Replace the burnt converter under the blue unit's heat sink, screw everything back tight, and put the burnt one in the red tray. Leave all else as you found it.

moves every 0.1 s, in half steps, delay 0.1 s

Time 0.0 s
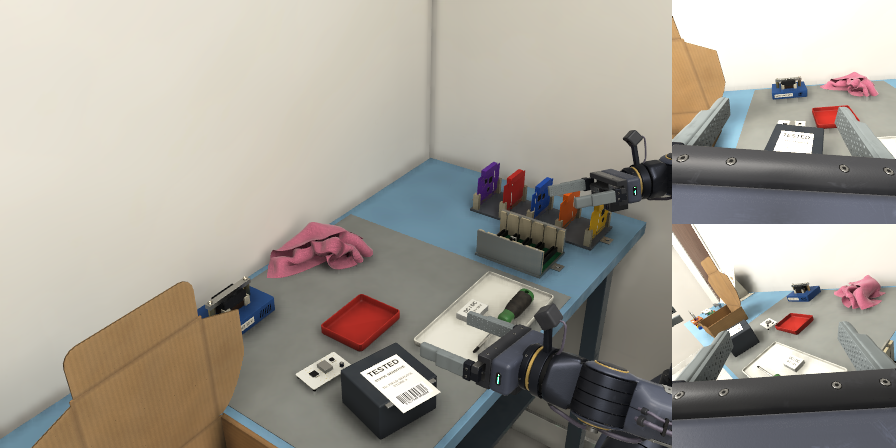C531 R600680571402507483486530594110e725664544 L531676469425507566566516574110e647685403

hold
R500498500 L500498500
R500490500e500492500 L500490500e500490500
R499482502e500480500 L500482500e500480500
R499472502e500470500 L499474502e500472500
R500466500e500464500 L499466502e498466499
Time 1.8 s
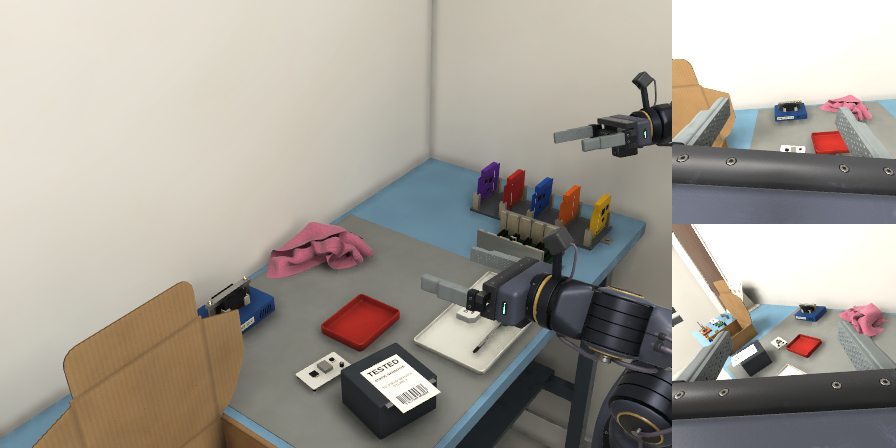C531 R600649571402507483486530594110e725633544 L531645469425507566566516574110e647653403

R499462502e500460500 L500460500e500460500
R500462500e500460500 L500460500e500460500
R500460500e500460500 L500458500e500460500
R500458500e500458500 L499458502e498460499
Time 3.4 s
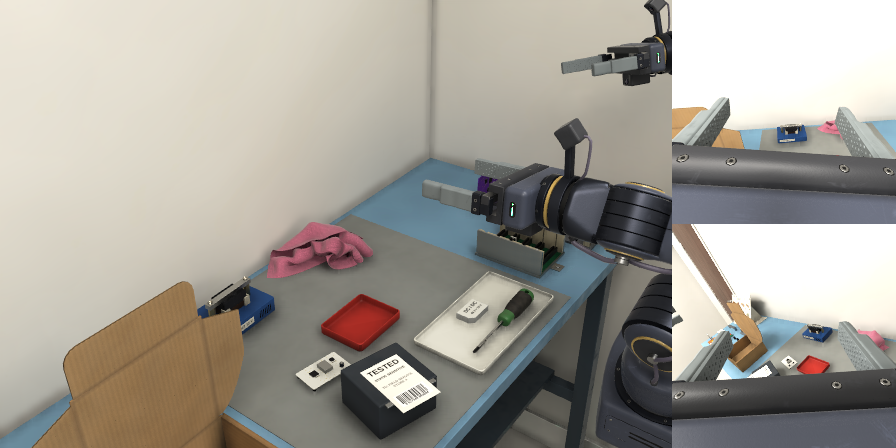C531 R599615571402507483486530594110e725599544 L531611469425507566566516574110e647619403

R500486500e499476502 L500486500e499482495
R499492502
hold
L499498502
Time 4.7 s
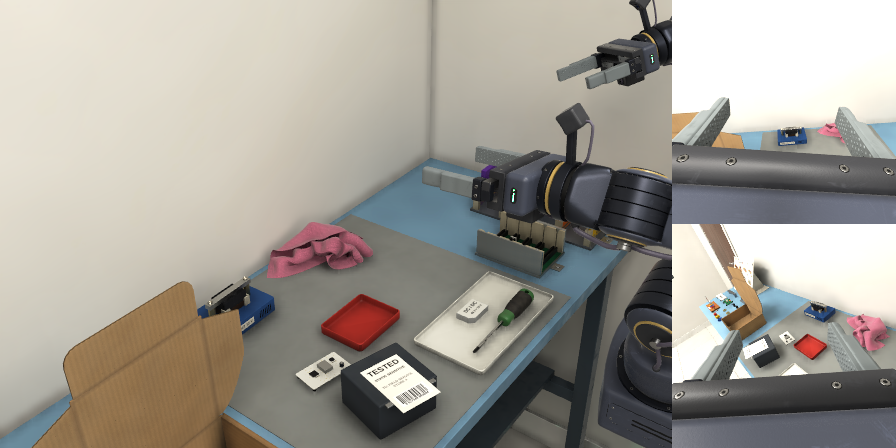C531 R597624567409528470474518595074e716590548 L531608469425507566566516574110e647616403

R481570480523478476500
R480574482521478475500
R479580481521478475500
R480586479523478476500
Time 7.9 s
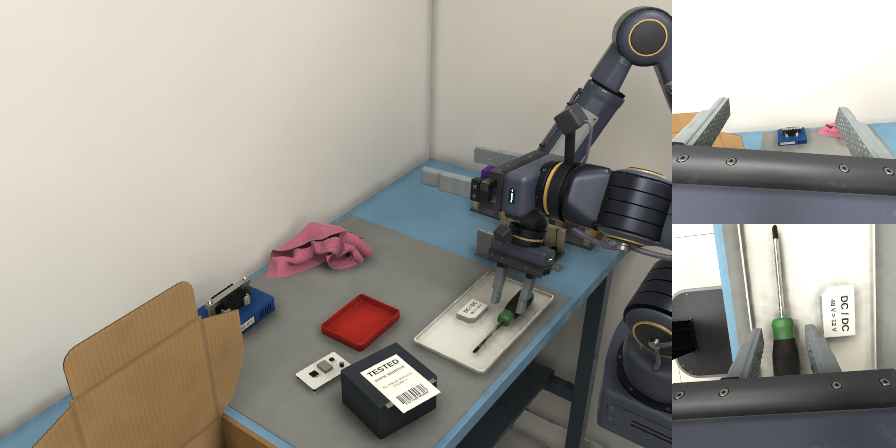C531 R571724543477594474424500565042e624602566 L531608469425507566566515574110e647616403

R499510497
R499508497
R499508497
R499510497
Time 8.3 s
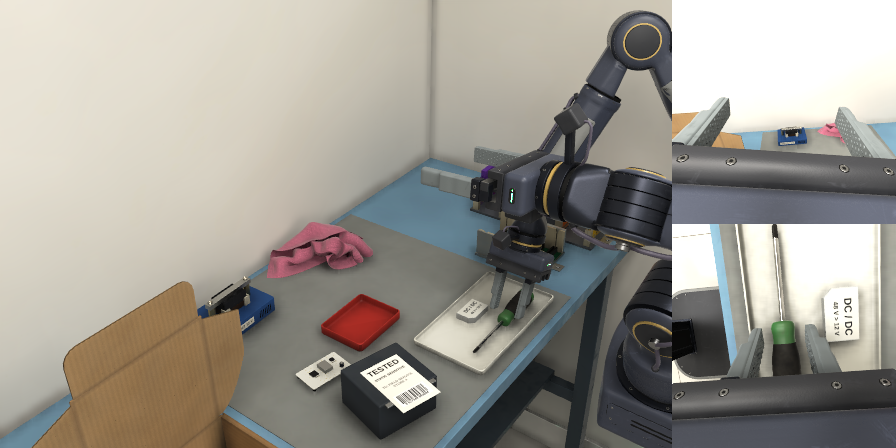C531 R571726542477594474424500565042e622604566 L531608469425507566566515574110e647616403

R499510497
R499510497
R499510497
R498508499
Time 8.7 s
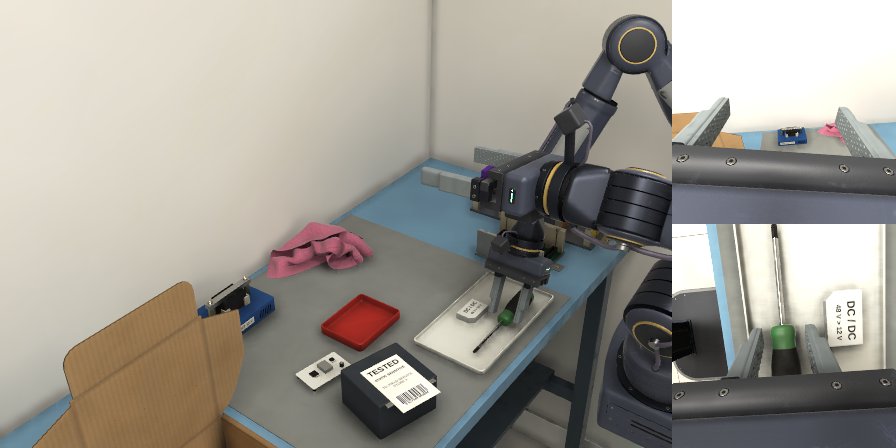C531 R570729541477594474424500565042e620606566 L531608469425507566566515574110e647616403

R500508500
R501506498
R501504498
hold
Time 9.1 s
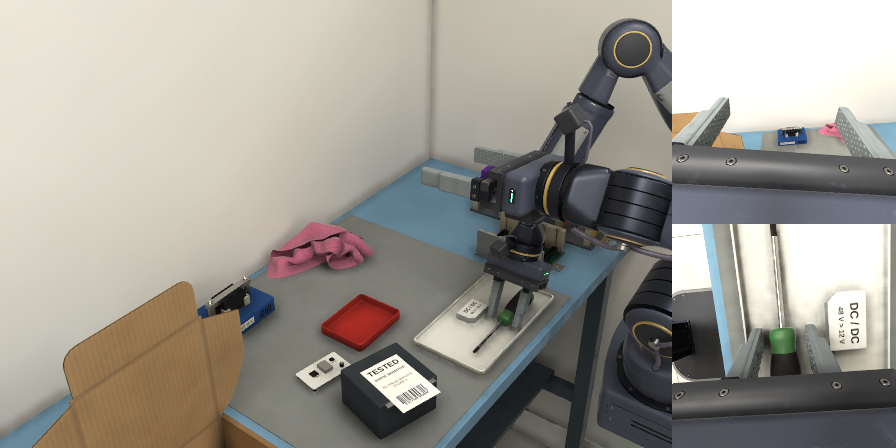C531 R570730541477594474424500565042e619607566 L531608469425507566566515574110e647616403

hold
R502498501500500500460
R502498501500500500460
R502498501500500500460
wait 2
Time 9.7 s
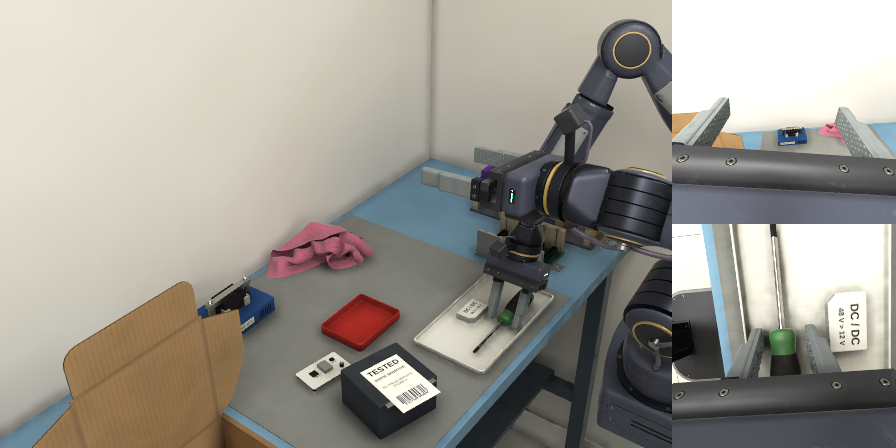C531 R570731541478594474424500565034e619607566 L531608469425507566566515574110e647616403

R502500501500500500473
hold
hold
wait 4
Re503504515
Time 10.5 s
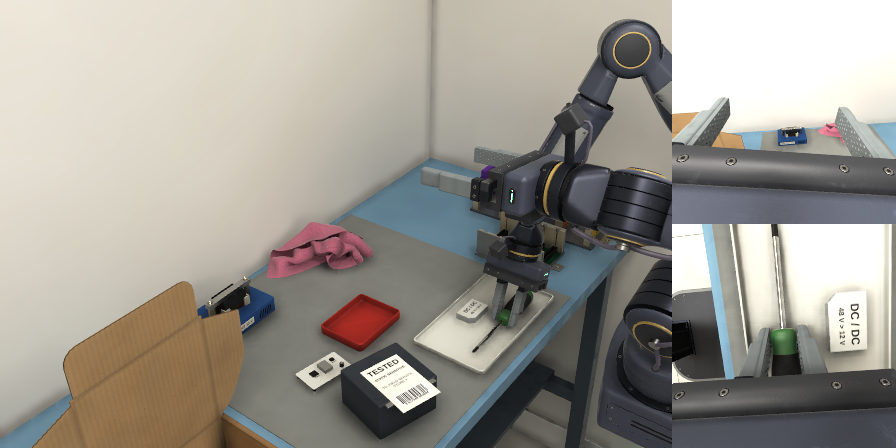C531 R570731541478594474424500565026e619607566 L531608469425507566566515574110e647616403

Re506508526
Re508510530
Re507510527
Re507510527
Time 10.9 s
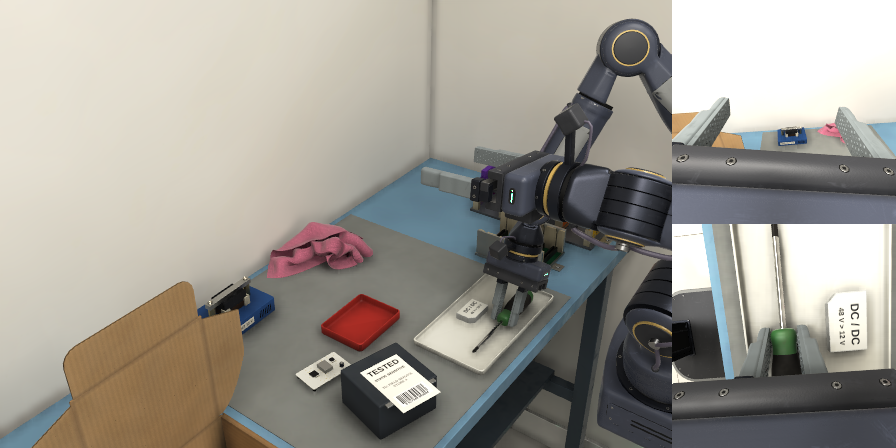C531 R570731541478594474424500565026e621609572 L531608469425507566566515574110e647616403

Re506512529
R503498499e506512529 L503498502500500500460
R503482499e517498519 L506500506496504502460
R502458501e529478505 L507502511492510507460
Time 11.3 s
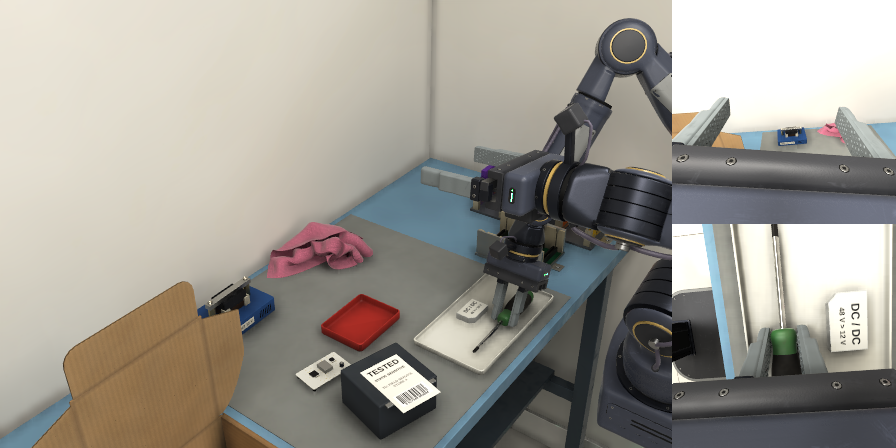C531 R570729541478594474424500565026e623610577 L531608470426507566567517573104e647617402

R501430505509494501500e542456487 L510504519487518511460
R502412513518486501500e548442472 L512506528482524515462
R502420517525478501500 L515508530480526519500
R502444520528476500500 L517510531480528519500
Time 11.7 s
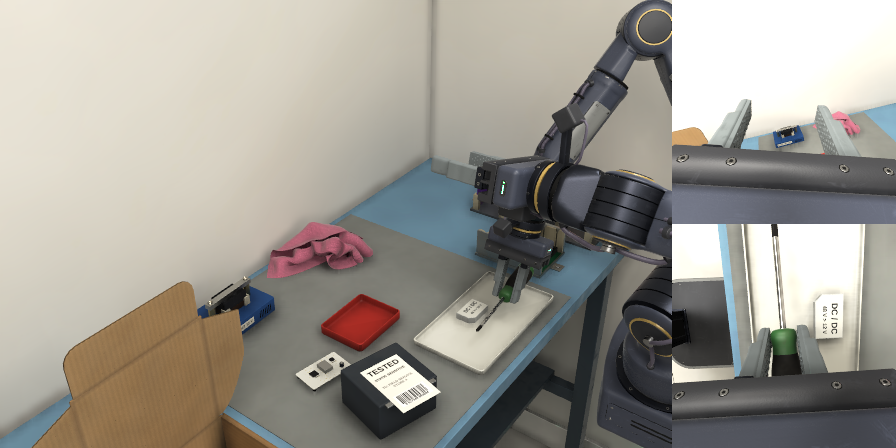C531 R570714543479596483419493558026e632600572 L533610475436509576574532559052e640620396

R501462522528476500500 L515510534479528516500
R500472523530474501500 L514510536479528516500
R500478523530474501500 L519510536478526518500
R501480522530474501500 L519512536478528518500
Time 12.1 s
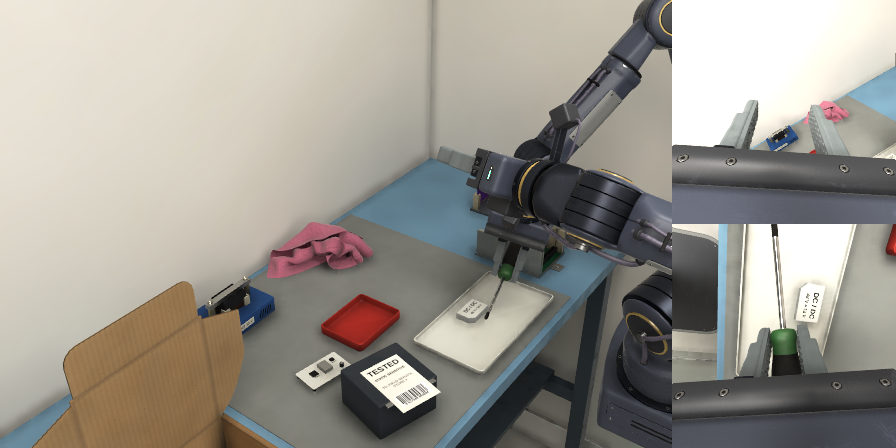C531 R570707548480598500409482538026e634594564 L536612482452514586579549536052e629621391

R503480523530476501500 L518514538479528516500
R503478523530476501500 L518514540480528519500
R501478522530476501500 L520514541480526519500
R500478523530474501500 L521514544478526518500
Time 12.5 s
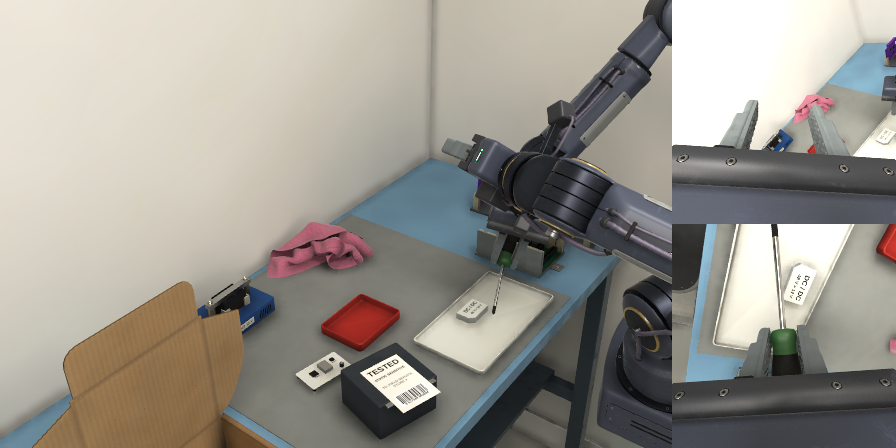C531 R570703553478596518405475517026e636591558 L539616490467523592577563512052e619620390

R500478523530474501500 L522516547479528516500e444484505
R500478523530476501500 L522518547479528516500e443484507
R500478521530476501500 L520518546479526516500
R500476521531474502500 L521520549478528518500
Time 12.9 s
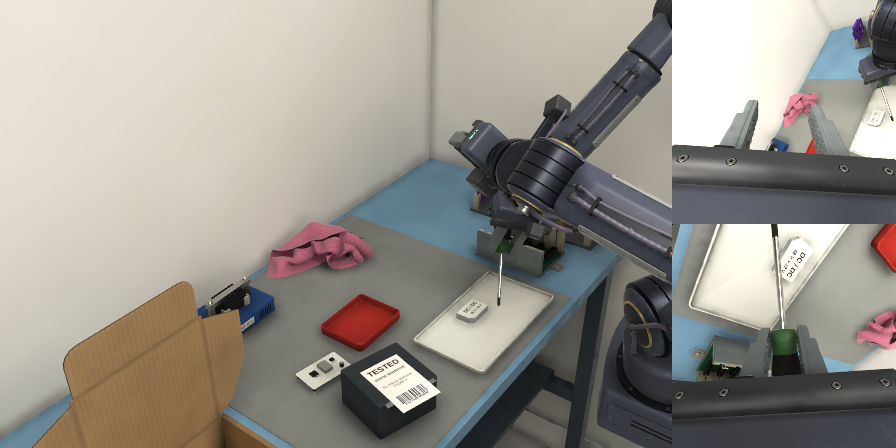C531 R569698557473590534404474492026e637589552 L543620500483534592568572486052e607616392

R501476522530474501500 L522520550480528519500
R500476521530476501500e509494484 L522518550480526519500
R500476521530476501500 L522520550478526518500
R500478521530476501500 L522520550479528516500
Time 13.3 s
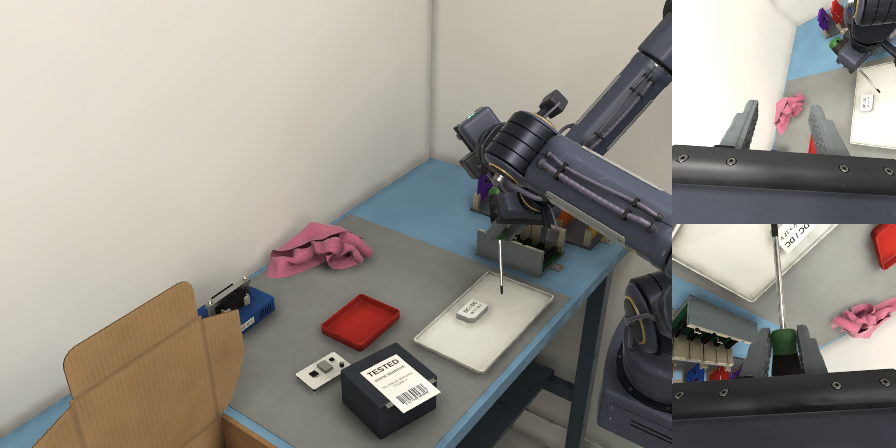C531 R568694562465581547408478469026e640587548 L547624511496547588553576462052e597608399

R498476520530474501500 L521520551479528516500
R499476518530474501500 L522522554478528518500
R501474519530476501500 L522522554480526519500
R500474521530476501500 L523522552480526519500
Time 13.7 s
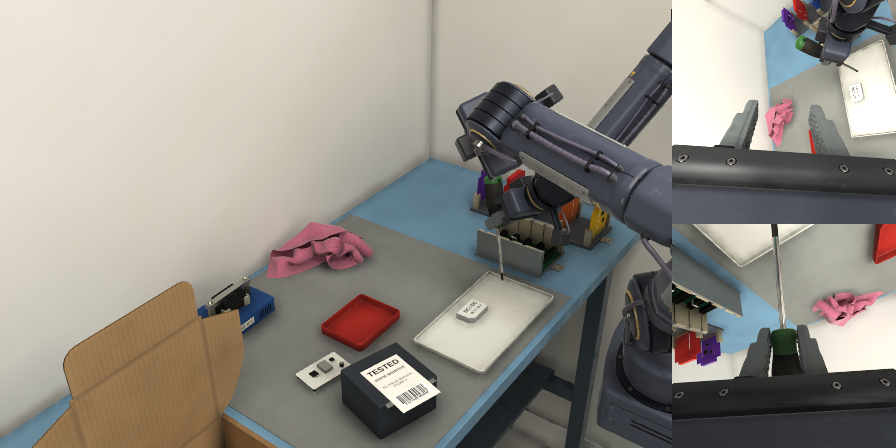C531 R568689566455570556415486448026e641586544 L551629522507560579534573441052e590599410

R499474518531474502500 L522522554478528518500e479456573
R499476518529474503500 L522522554479528516500
R497474517530474501500 L523522557481528517500
R499474518530476501500 L523522557480526519500
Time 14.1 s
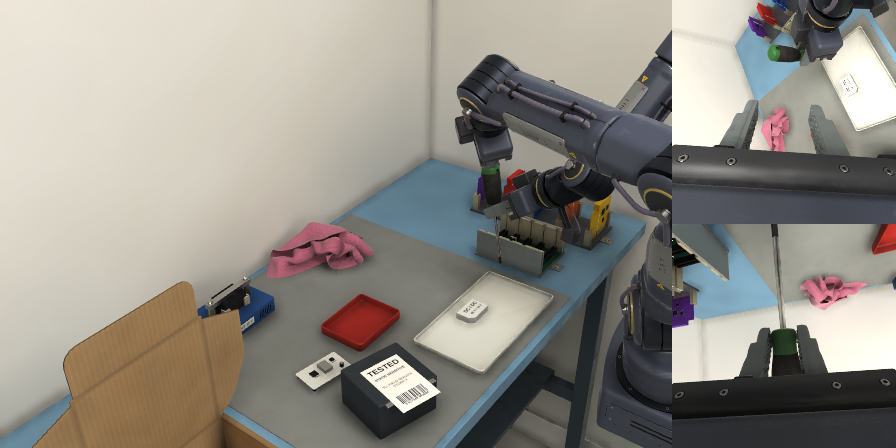C531 R566684570443557560427499431026e643585542 L555634534514573567511566426052e588589427

R500474516531476502500 L522522559478528518500
R500474516531474502500 L522524559478528518500
R498476515530474501500 L520524558481526517500
R499476513527476502500 L521522556481526517500
